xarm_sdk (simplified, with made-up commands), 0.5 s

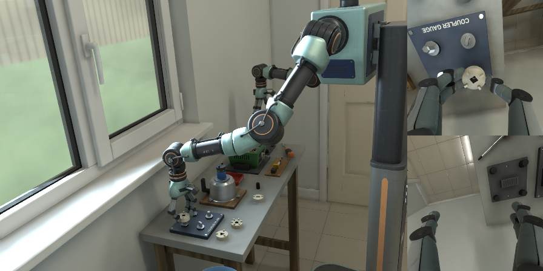R 598 -367 164, 0 0 -100, 0 100 0, 126, tips 0 -75 146, 12 74 147, -12 74 147. L 459 540 55, 1 0 -100, 8 100 0, 33, tips 0 24 145, 12 -25 146, -12 -25 146. Base. Camera -321 1400 745, 57 -75 -33, -81 -57 -10
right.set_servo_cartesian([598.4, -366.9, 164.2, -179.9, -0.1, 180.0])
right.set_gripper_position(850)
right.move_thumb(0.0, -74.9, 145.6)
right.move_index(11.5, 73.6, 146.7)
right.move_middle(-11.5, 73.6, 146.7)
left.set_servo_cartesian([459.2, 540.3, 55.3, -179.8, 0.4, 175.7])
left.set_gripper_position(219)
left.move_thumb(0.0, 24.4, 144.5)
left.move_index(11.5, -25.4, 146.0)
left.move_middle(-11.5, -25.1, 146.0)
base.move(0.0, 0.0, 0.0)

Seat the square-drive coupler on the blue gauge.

right.set_servo_cartesian([598.3, -367.3, 164.0, -179.9, -0.1, 180.0])
left.set_servo_cartesian([458.7, 539.2, 43.9, -179.8, 0.4, 175.7])
left.set_gripper_position(118)
left.move_thumb(0.0, -2.7, 133.5)
left.move_index(11.5, -0.7, 137.1)
left.move_middle(-11.5, -0.5, 137.1)
base.move(0.0, -0.1, 0.0)
